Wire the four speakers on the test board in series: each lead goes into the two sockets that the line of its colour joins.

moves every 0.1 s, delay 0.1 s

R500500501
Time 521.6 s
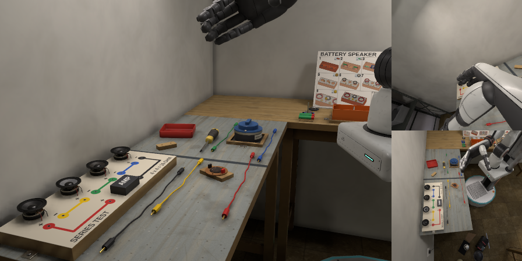C517 R525496448458534416416521550136t521485675i530648677m506649678r482650673l460647646e680455510

B501505500
B505517500
B510532500
B514544500
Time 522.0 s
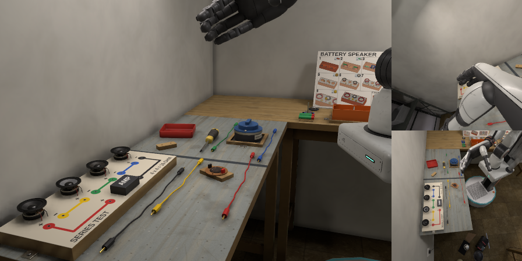C517 R524496444458534416416521550136t521485675i530648677m506649678r482650673l460647646e679455507

B515549501
B514547501
B512539500
B508525500
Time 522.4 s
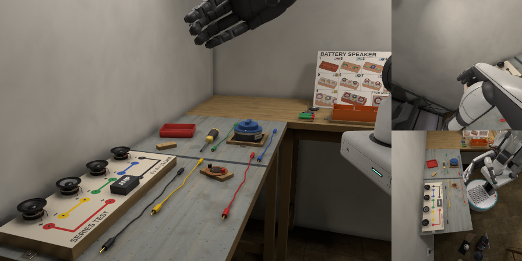C517 R518497422459534416416521550136t521485675i530648677m506649678r482650673l460647646e674455487

B503509500
hold
hold
hold
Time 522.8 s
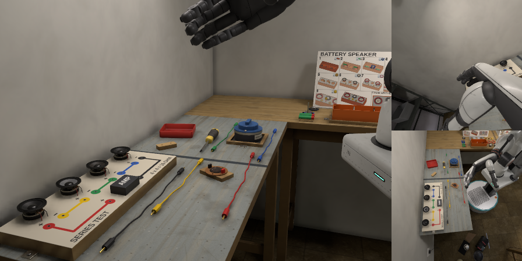C517 R517496419458534416416521550136t521485675i530648677m506649678r482650673l460647646e672455480

hold
hold
hold
hold
Ri499500500m500497500
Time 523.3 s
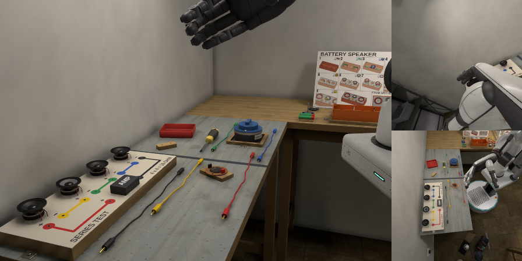C517 R517496418458534416416521550136t521485675i530648677m506649678r482650673l460647646e672455481

Ri497500500m500473498r500485502l500497502
Ri494500500m501437479r501441491l502469509
Ri493500499m502423446r502416458l509424494
Rm503444439r503429424l511413455
Rm502476456r501467433l506445432
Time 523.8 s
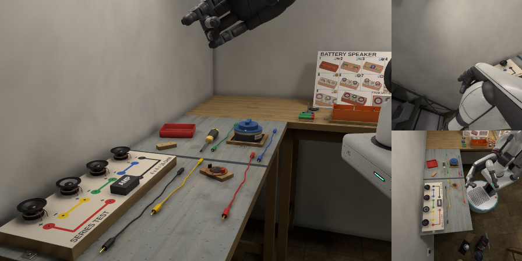C517 R517496418459534416416521550111t521484675i524647677m507585655r483590662l464610655e672455480

Rm501495483r501494464l502484451
Rm500498491r501500491l501501481
Ri499501500m500500493r501500498l501501494
R498505502501500500500t500506501i499496500l501501495
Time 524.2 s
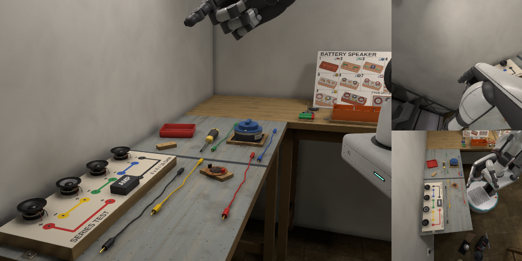C517 R517496418458534416416521550097t521484675i522643678m509562611r485557595l469554590e672455480

R496513504502501500500t500511501i500490500r500500499l500501496
R493523507504502499500t500513501i500488500
R490532510507503498500t500513500i500489500
R486540513509503498500t500513500i500488500
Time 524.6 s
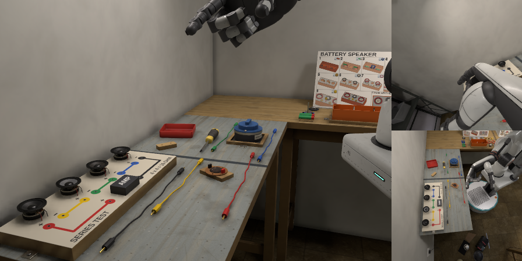C517 R515502420458537418417520552082t522495677i522633678m509562605r486557594l470555585e670454480

R485545514510504498500t500513500i500488500
R485547515510504497500t500513500i500489500
R485547515511503497500t500512500i500488495
R484547515511503497500t500510499i500488489
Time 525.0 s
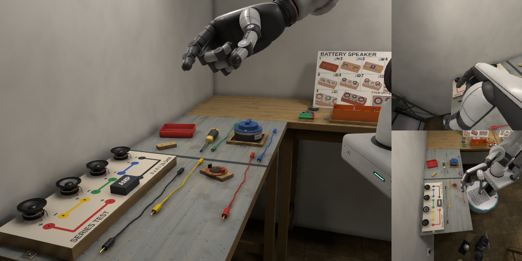C517 R509522425455550426420515558058t522511677i521619678m509562605r486557594l470555585e659451477

R483548515512503496500t500509494i501488482
R483547515512503496500t500510486i502489483
R484548515513503496500t500509484i502490490
R485548515513502496500t500503491i502490496
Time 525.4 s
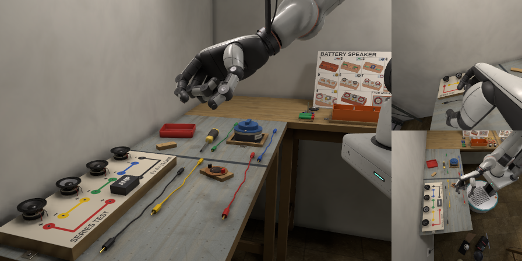C517 R501543432456565437422508563036t522525671i523602660m509562605r486557594l470555585e643448473

R484547514513502496500t501505491i501494500
R484546514513502496500t502510494i501495500
R484547513513501496500t502511495i500496500
R484546514512501497500t501509498
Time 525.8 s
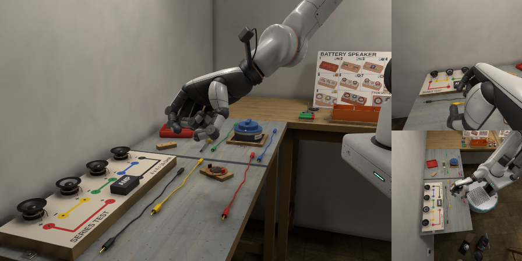C517 R494565438460578452424500565023t523533657i525593657m509562605r486557594l470555585e623449469

R483546515511501498500
R483544514507501499500t500502500
R485540514504501500500
R487534513501501500500t500501500
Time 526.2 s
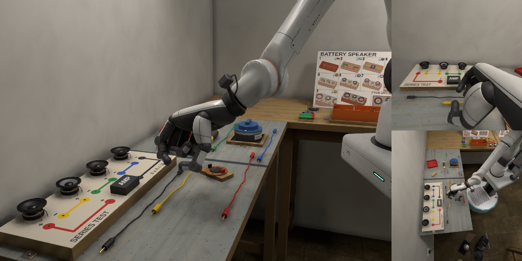C517 R487586445463586465424494565013t524542655i525590657m509562605r486557594l470555585e603456464

R490524510t500500499i500497499l501500499
R495514506t501504498i501494498m500500497r500501497l501501497
R499504503t500501500i500499500m500500501r500501500l501500500
Rm500500501r500500501l500500501
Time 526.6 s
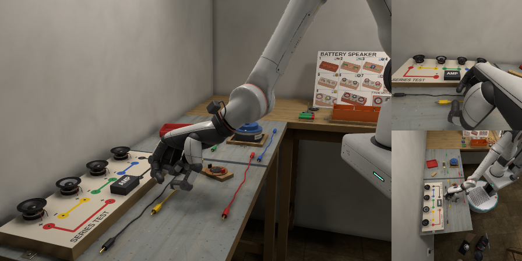C517 R482598449464587466424493565011t524543654i525588656m509562604r486557593l470556584e591462464

Rt500499501i499503501
Ri500501500
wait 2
R501498501
hold
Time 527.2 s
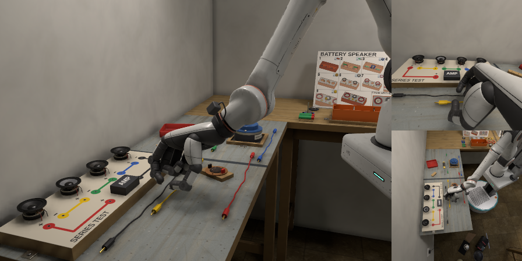C517 R482598449463587466424493565011t524544655i525590657m509561605r486557594l470556585e591462464

hold
R500500500
R497504496
R493509491
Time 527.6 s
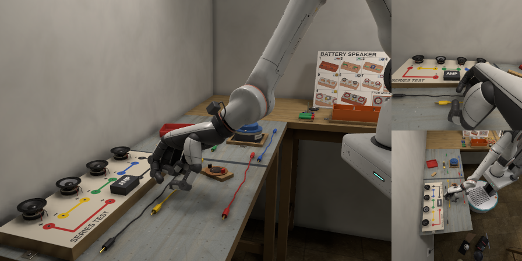C517 R481598449463587466424493565011t524544655i525590657m509561605r486557594l470556585e591462464

R490514488
R489516487
R492515490
R496513494
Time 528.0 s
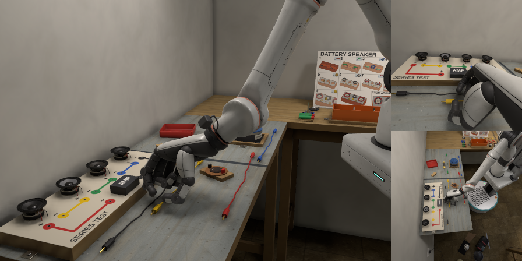C517 R477604443463587466424493565011t524544655i525590657m509561605r486557594l470556585e585467460

R499511497
R500511499
hold
R501503501
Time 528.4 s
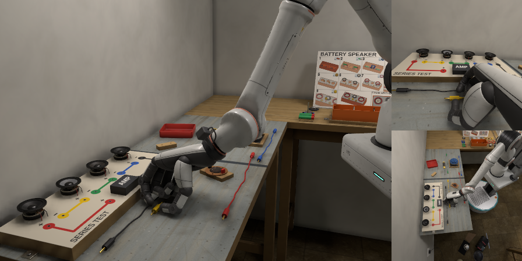C517 R476609442463587466424493565010t525544654i525590657m509561605r486557594l470556585e580471459

hold
R501502501
Rt499499502
Rt498499502
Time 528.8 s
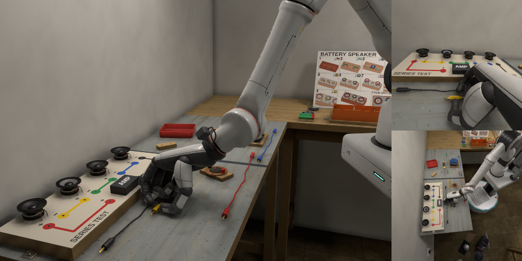C517 R476609442463586466424493565010t525544654i525590656m509561605r486557594l470556585e580471459

hold
R501501501
Rt498498502
hold
Rt498499501
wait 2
Rt499505500i500495500
hold
Ri500495500
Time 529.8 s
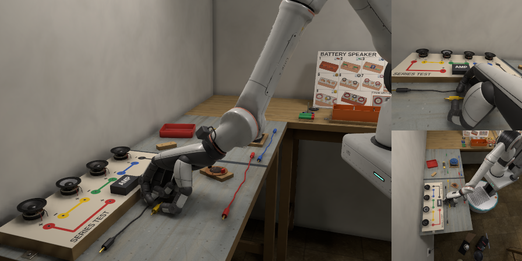C517 R476609442463586466424493565010t525544655i525589657m509561605r486557594l470556585e581470459

Rt499503500i501495500
Ri501495500
Rt499502500i501495500
Rt499503501i500495500
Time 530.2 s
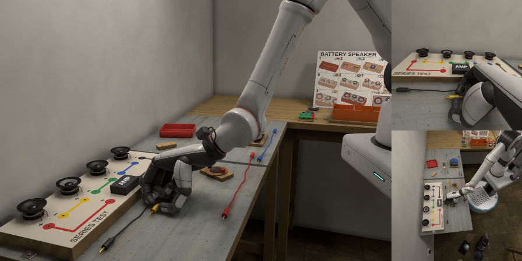C517 R476609442463587466424493565002t526549654i526583657m509561605r486557594l470556585e581471459

Ri500495500
Rt499499500i500499499
Rt499501499i500497498m500501498r500500498l501500498
R501501500t499502498i501497497m500500495r500500496l501500496
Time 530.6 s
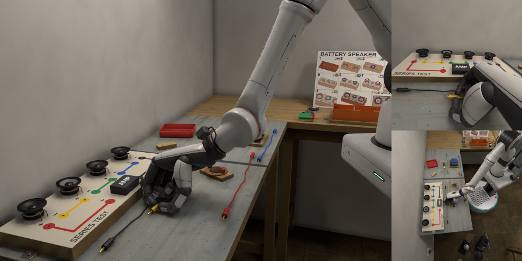C517 R476609442463586466424493565000t526550655i526579658m509561605r486557594l470556585e581471459

Rt499504499i501496498r500500496
R501498501m500500495r500500496l501501496
R501494501i500498500m500500496r500500496l501501496
R501491501m500500496r500500496
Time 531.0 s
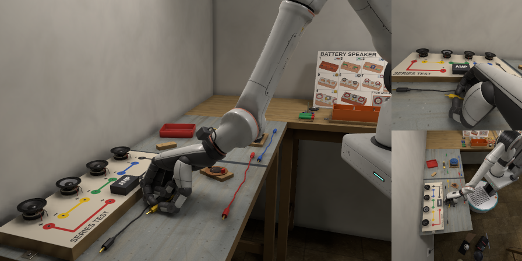C517 R476609442463587466424493565000t525550654i527578656m509562600r486557590l470556581e581471459

R501489500t500501499i500499500m500500496r500501496l500501497
R501490501m500501498
R501490501m500501500r499502499
R501493501t501503499i500498499l500500501
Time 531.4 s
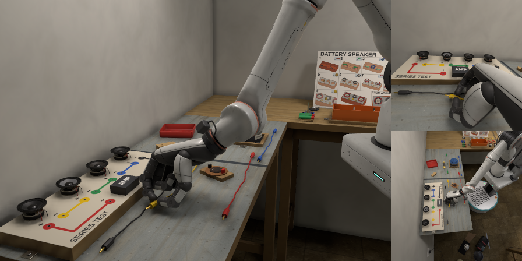C517 R476605442463586466424493565000t525550654i526578657m509562595r486557585l470557577e583468459

hold
Rm500500501r500500501
hold
R501498500
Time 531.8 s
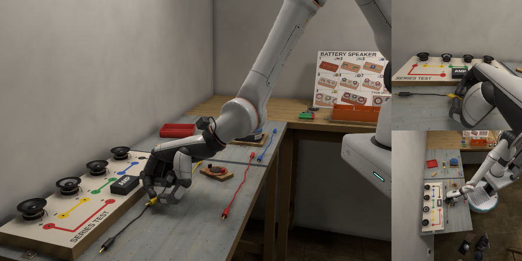C517 R476603442463587466424493565000t525551654i526578657m509563596r486558585l469558577e584467459

R501496500501499501500t500503499i500496499r500501499l501500499
R501492499503497503500t501504499i501496499m500500498r500501497l501500498
R500487499506494505500m500501496l501501497
R500483499508492507500t501505498i501495498r500501497l500501497
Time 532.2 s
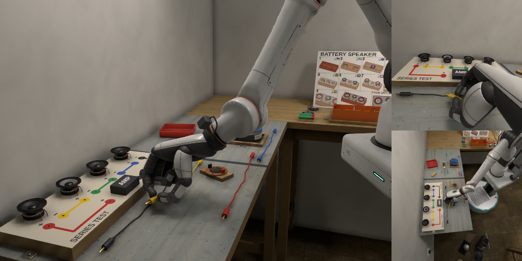C517 R476602442462587467423490563000t525551654i526578657m509562596r486559585l469558577e585467459

R500480498509491508500m500501497r499501497
R500477498510489509500t501506497i501495497m500500497r499501497l500501498
R500476498510489510500t501507497i501494497r499502498
R500476498510489511500t501508496i501493496m500500498
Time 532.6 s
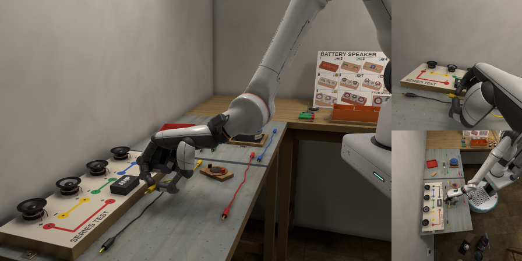C517 R475593441456586474418473549000t525551655i526578657m509564591r485560581l469559574e589464460

R500476498510488511500t501509496i501492496r500501499
R500475498510488511500i502491495
R501475498509489511500l500500499
R501475497508488511500t501510495
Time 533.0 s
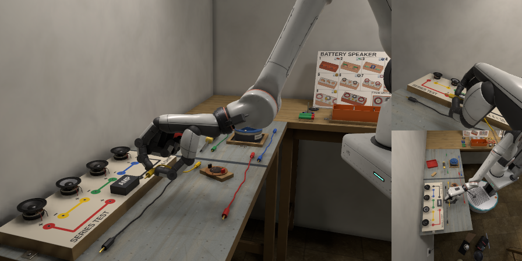C517 R475583441446581479417452529000t525551655i526578657m509564589r485561580l469559573e592461462

R502475497508488511500
R502476497508488511500
R502475497507487512500
R503475497507487512500
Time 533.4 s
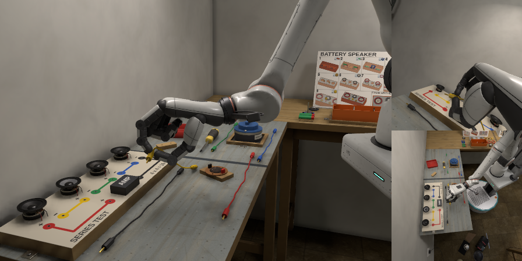C517 R475572439436574479423436507000t525551655i527578657m509564589r486561579l468559572e595459465

R503476497507488512500
R503476496506487512500
R502476496506487512500
R502476497506488512500
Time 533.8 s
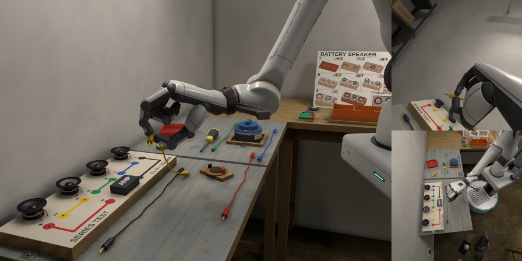C517 R475560437428564474437424485000t526551655i527578657m509564589r486561579l468559572e597458469

R503476496506487512500
R503477495506487512500
R505479492506487511500
R507481489506486511500
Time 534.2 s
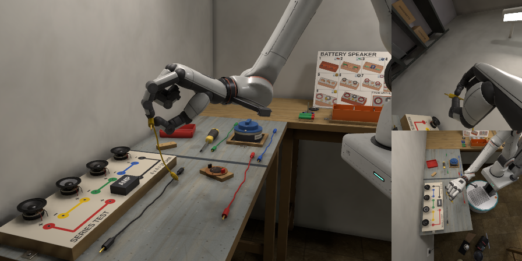C517 R476550434423554466456416467000t526551655i527578657m509564589r486561579l468559572e597458472

R509484486505486509500
R511489483504487507500
R513491481503488505500
R514495479503490503500
